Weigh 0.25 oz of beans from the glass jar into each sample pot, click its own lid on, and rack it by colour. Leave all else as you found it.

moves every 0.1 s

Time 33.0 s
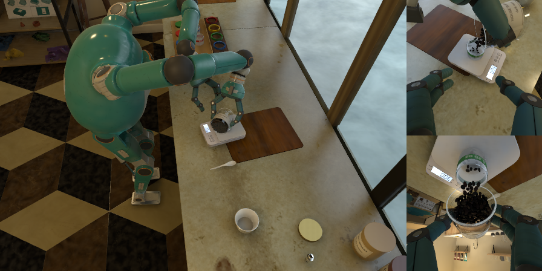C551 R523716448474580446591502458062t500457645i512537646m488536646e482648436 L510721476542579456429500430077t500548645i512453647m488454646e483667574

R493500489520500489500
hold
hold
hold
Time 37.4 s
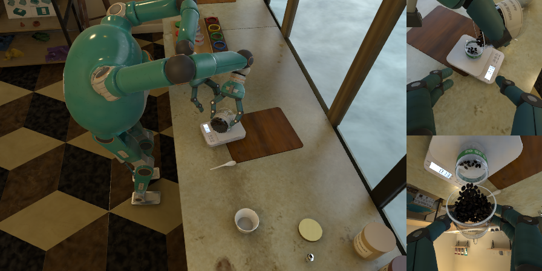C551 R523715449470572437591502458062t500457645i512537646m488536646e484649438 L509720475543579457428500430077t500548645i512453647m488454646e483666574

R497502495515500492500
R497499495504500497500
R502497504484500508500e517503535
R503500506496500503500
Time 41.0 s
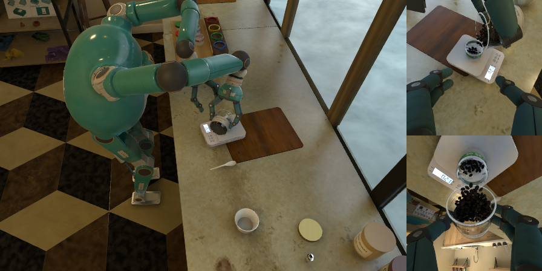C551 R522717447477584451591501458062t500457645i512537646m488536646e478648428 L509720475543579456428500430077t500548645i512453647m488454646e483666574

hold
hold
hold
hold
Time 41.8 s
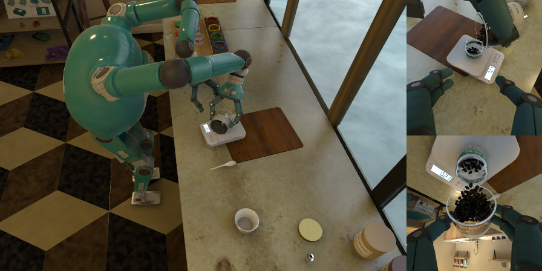C551 R522715447472577442591502458062t500457645i512537646m488536646e481648432 L509720474543579457428501430077t500548645i512453647m488454646e483666574

R502499505494500503500e506499514
R497503495514500492500e482493472
R495501491516500492500
hold
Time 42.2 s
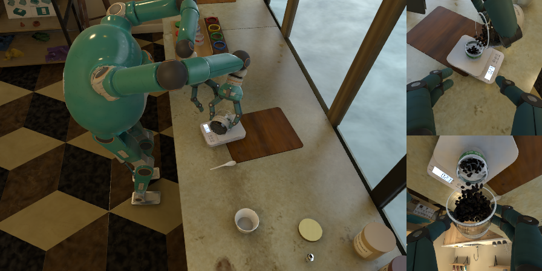C551 R521716446476584451591501458062t500457645i512537646m488536646e479647430 L508720474543579457428501430077t500548645i512453647m488454646e483666574

hold
hold
R500499501
hold
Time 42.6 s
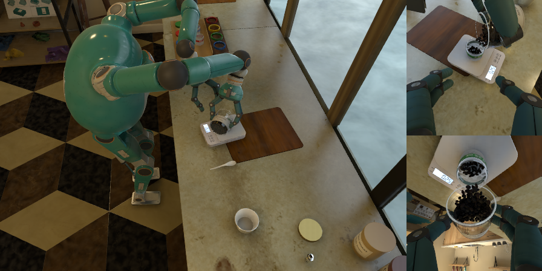C551 R522716446476584451591502458062t500457645i512537646m488536646e478647429 L509720475543579457428500430077t500548645i512453647m488454646e483666574

hold
hold
hold
R499499498503500498500
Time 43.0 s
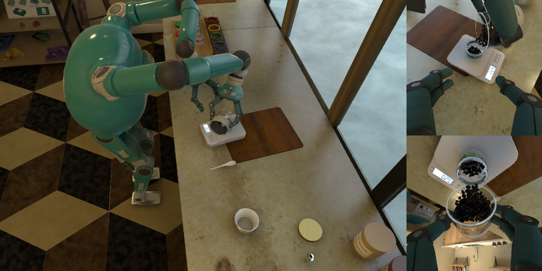C551 R522716446476584451591502458062t500457645i512537646m488536646e478647429 L509720475543579456428500430077t500548645i512453647m488454646e483666574

R497499495507500496500
R496499493511500494500
R496500493513500494500
R497500494515500493500
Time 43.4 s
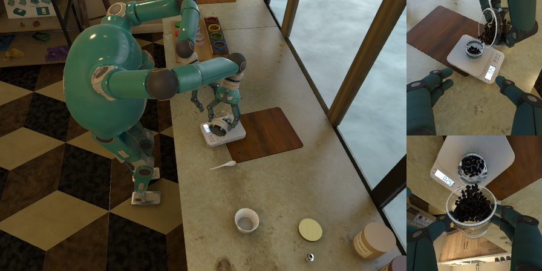C551 R520717444484593466591501459062t500457645i512537646m488536646e472648420 L509720474543579456428500430077t500548645i512453647m488454646e483666574

R497500495516500492500
R497500495516500492500
R496501493516500492500 L500498499
R493500487516500492500 L504491496501500501500
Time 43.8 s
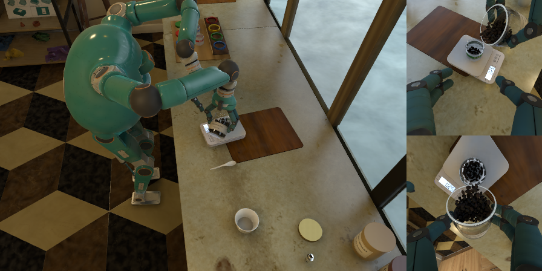C551 R519717441495599490591500459062t500457645i512537646m488536646e461652406 L509720474542579457428500430077t500548645i512453647m488454646e483666574

R489498479515500493500 L509483491503500503500
R487496474510500495500 L516485483507501506500
R486494472505500498500 L522491477509501508500
R488495476503500499500 L523497476509500508500
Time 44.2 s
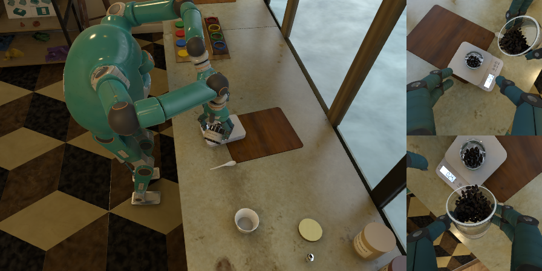C551 R514715431501600504591500459062t500457645i512537646m488536646e447658395 L517714467534587465428500431077t500548645i512453647m488454646e481665563

R492496483 L520502480507500507500
R495497489501500500500 L517504483506500506500
R496497491 L516504485505500505500
R496498493 L513510488505500504500
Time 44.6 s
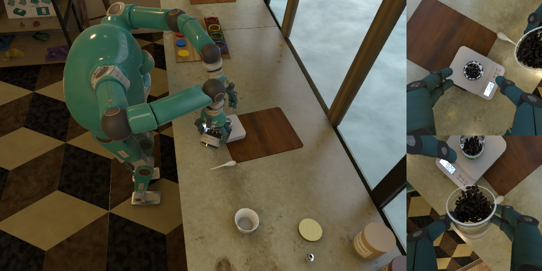C551 R512714425502600505591501459062t500457645i512537646m488536646e441661392 L524716459525593472427499432077t500548645i512453647m488454646e474669543

L511516491504499502500
R500499500 L507513495502499501500
hold
L501501501
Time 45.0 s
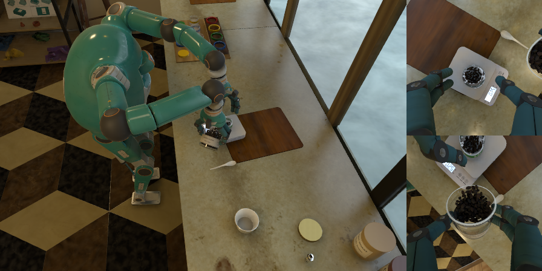C551 R512714425502600505591501459062t500457645i512537646m488536646e441661392 L526720457523594475427500431077t500548645i512453647m488454646e468674532

L501500501
L501500500
hold
hold
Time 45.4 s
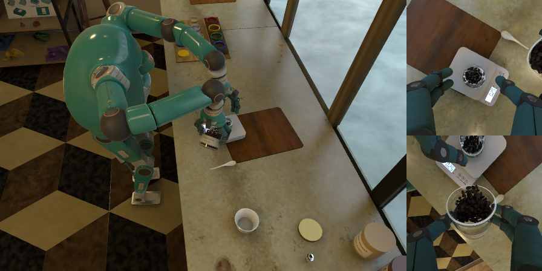C551 R512714425502600505591501459062t500457645i512537646m488536646e441661392 L526720457523594475427500431077t500548645i512453647m488454646e468674532

R501499501500500499500
hold
R501499501
hold
hold
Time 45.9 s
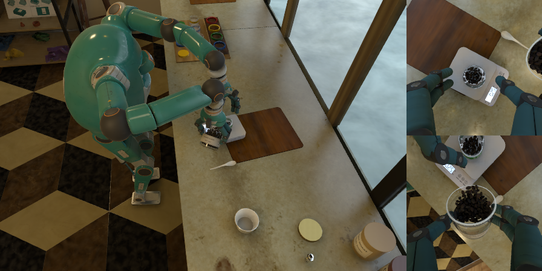C551 R512714426503600505591500459062t500457645i512537646m488536646e441661392 L526720457523594475428500431077t500548645i512453647m488454646e468674532

L501509500t500494500i500505500m500506500
L501518500t500487500i500512500m500512500
L501521500t500488500i500512500m500512500
L501518500t500489500i500512500m500512500
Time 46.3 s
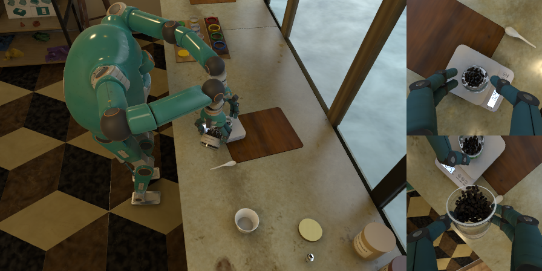C551 R512714426503600505591500459062t500457645i512537646m488536646e441661392 L526727458523594475428500431056t500537646i512464647m488464646e470677533

L500514500t500488500i500512500m500512500
L500510500t500492500i500508500m500507500
L500505500t500497499i500502499m500502500
Lt500493498i500503499m500505499
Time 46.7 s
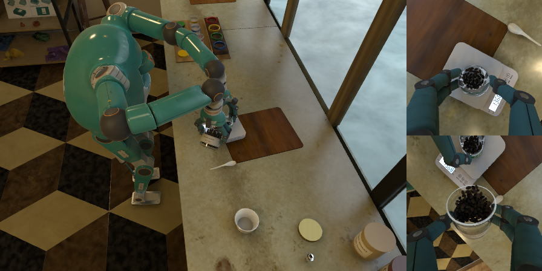C551 R512714426503600505591500459062t500457645i512537646m488536646e441661392 L526731458524594475428500431046t500532646i512470647m488469647e470679534

Lt500489497i500506498m500507498
hold
Lt500489498i500508499m500509499
hold
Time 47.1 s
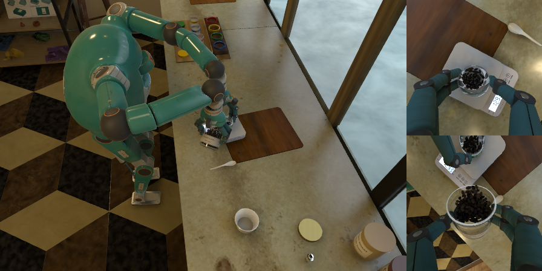C551 R512714426503600505591500459062t500457645i512537646m488536646e441661392 L526731457524594475428500431044t500531645i512470646m488469646e470679534

hold
L499491503
L498481508500499500500
L497478520500498500500
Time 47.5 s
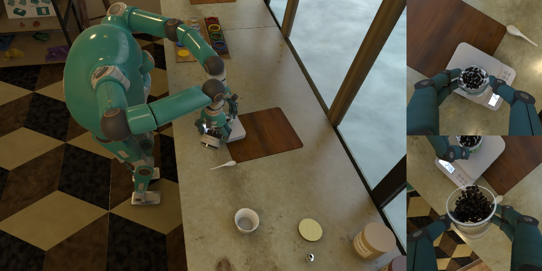C551 R512714425503600505591500459062t500457645i512537646m488536646e441661392 L526726460524594475428500430044t500531645i512470647m488469647e472676536

L495482531500498500500
L493487542500497500500
L491492548500496500500
L490496551500497501500
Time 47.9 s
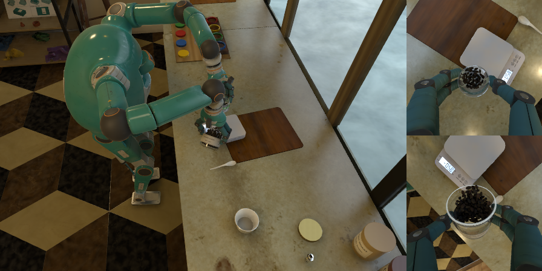C551 R512714426503600505591500459062t500457645i512537646m488536646e441661392 L522721479526594477432501427044t500531645i512470647m488469647e481669559

L490498552500497501500
L490499552500496501500
L490499551500496501500
L490500551500497500500
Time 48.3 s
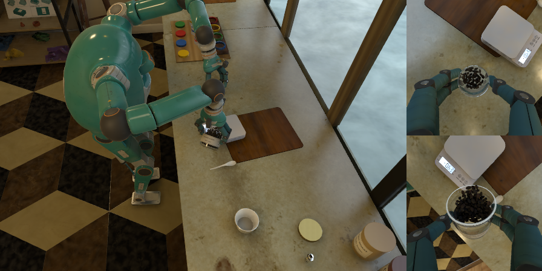C551 R512714426503600505591500459062t500457645i512537646m488536646e441661392 L518721501527594478436500423044t500531645i512470647m488469647e483666583

L490500551501497500500
L490500552501496501500
L491500552500496501500e487496548
L491500552500496501500e483496547
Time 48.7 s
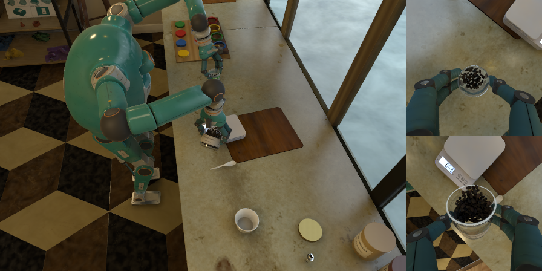C551 R512714426503600505591500459062t500457645i512537646m488536646e441661392 L513721524528594479441500420044t500531645i512470647m488469647e479664605

L490500552501496501500
L491499551501496500500
L491501551500496500500m500510498
L491500552500497500500
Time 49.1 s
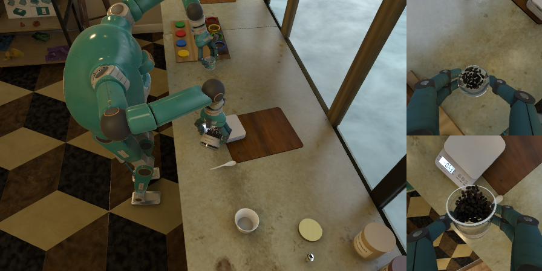C551 R512714425503600505591500459062t500457645i512537646m488536646e441661392 L509721546529594481446500416044t500531645i512470647m488469647e468665625

L491500552501497501500
L491500552501496501500e464499538
L490501552500496500500e461499534
L490503552501496500500e459502533
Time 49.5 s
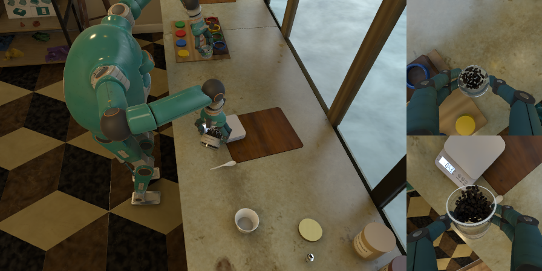C551 R512714425503600505591500459062t500457645i512537646m488536646e441661392 L504721569530594483450500413044t500531645i512470647m488469647e452665642

L491506551501496500500e458502529
L492511548500496500500
L492519544500497501500
L494524533501498500500
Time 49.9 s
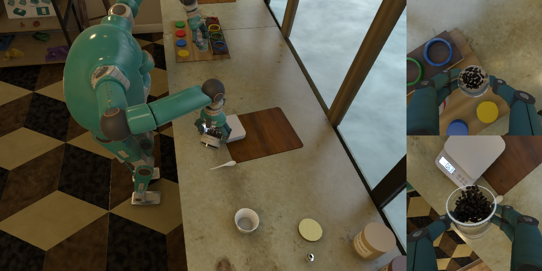C551 R512714426503600505591500459062t500457645i512537646m488536646e441661392 L500727589530594484455500411044t500531645i512470647m488469647e435667653

L497527520501498500500
L499524509
L500518503
L500510500
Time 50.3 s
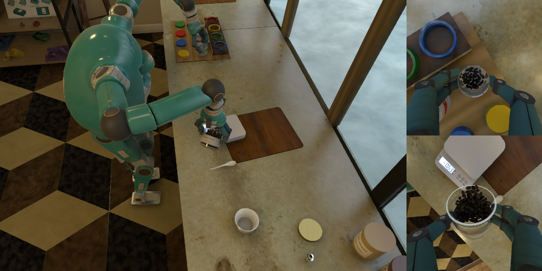C551 R512714425503600505591500459062t500457645i512537646m488536646e441661392 L500736592531594485456500410044t500531645i512470647m488469647e431670655

hold
hold
hold
hold
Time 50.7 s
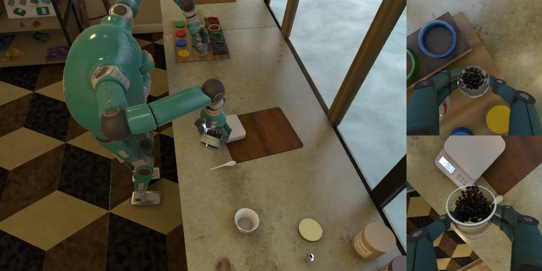C551 R512714425503600505591500459062t500457645i512537646m488536646e441661392 L499736592531594485456500410044t500531645i512470647m488469647e431670655

Lt500491498i500507499m500509498
Lt500496499i500503499m500504499
Lt500501500i500499500m500499500
Lt500502500i500498500m500498500
Lt500503500i500497500m500497500
Lt500504500i500496500m500496500
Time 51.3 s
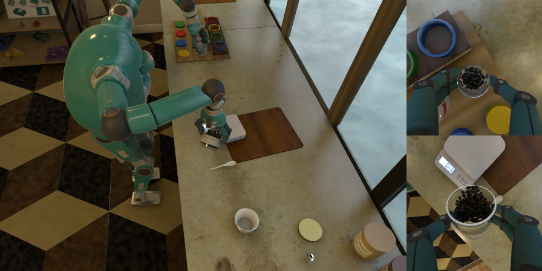C551 R512714426503600505591500459062t500457645i512537646m488536646e441661392 L499737592531594485456500410050t500534645i512467647m488467646e432670655

Lt500510500i500490500m500490500
Lt500517500i500483500m500483500
Lt500519500i500481500m500482500
hold
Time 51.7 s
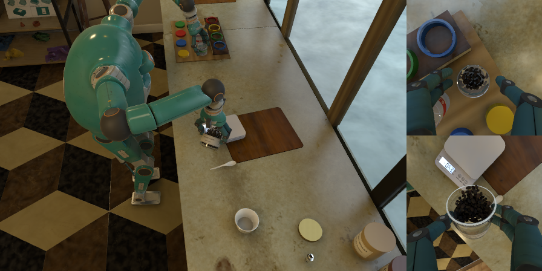C551 R512714426503600505591500459062t500457645i512537646m488536646e441661392 L499737592531594485456500410084t500551646i512450647m488450647e432670655

Lt500507500
hold
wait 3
L500499500
L500498500
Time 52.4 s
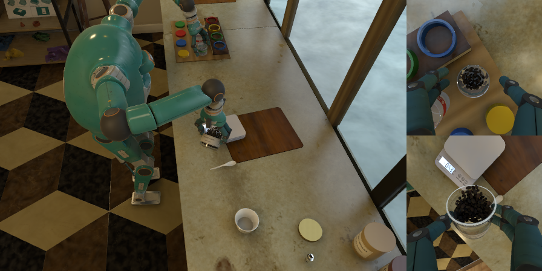C551 R512714426503600505591500459062t500457645i512537646m488536646e441661392 L499737592531594485456500410092t500555646i512446647m488446647e432670655

L500494500
L499489500
L500485500
L500483501
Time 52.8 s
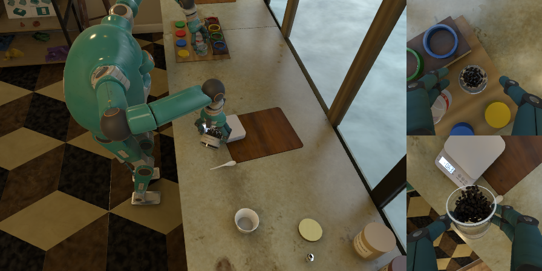C551 R512714426503600505591500459062t500457645i512537646m488536646e441661392 L499732592531594485456500410092t500555646i512446647m488446647e431669655

L496482508500500501500
L492482518501500502500
L486486531503500504500
L480492540503500506500
